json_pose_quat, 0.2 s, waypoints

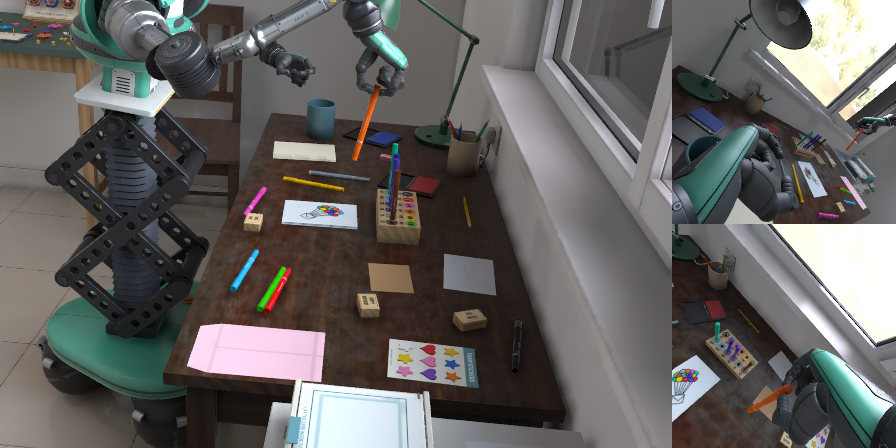R 570 -359 341, -17 -4 -98, 96 24 -18, 2, tips 18 34 106, 19 57 107, 7 44 63, -10 42 57, -22 41 52. L 353 259 196, -1 -99 -17, -100 1 0, 14, tips 17 -26 107, 18 -67 108, 6 -44 74, -10 -40 66, -22 -39 59. Base. Camera 538 -1815 780, -1 90 -44, 100 5 8
{"right": {"position": [0.570, -0.359, 0.341], "rotation": [0.057, -0.614, -0.785, 0.067], "gripper": 0.002, "thumb": [0.018, 0.034, 0.106], "index": [0.019, 0.057, 0.107], "middle": [0.007, 0.044, 0.063], "ring": [-0.010, 0.042, 0.057], "little": [-0.022, 0.041, 0.052]}, "left": {"position": [0.353, 0.259, 0.196], "rotation": [0.457, 0.539, -0.543, 0.454], "gripper": 0.014, "thumb": [0.017, -0.026, 0.107], "index": [0.018, -0.067, 0.108], "middle": [0.006, -0.044, 0.074], "ring": [-0.010, -0.040, 0.066], "little": [-0.022, -0.039, 0.059]}, "base": [0.000, 0.000, 0.000]}

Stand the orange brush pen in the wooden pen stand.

{"right": {"position": [0.606, -0.320, 0.345], "rotation": [0.061, -0.563, -0.823, 0.037], "gripper": 0.000, "thumb": [0.018, 0.042, 0.101], "index": [0.020, 0.048, 0.102], "middle": [0.007, 0.045, 0.063], "ring": [-0.010, 0.042, 0.056], "little": [-0.022, 0.042, 0.051]}, "left": {"middle": [0.006, -0.043, 0.073]}}
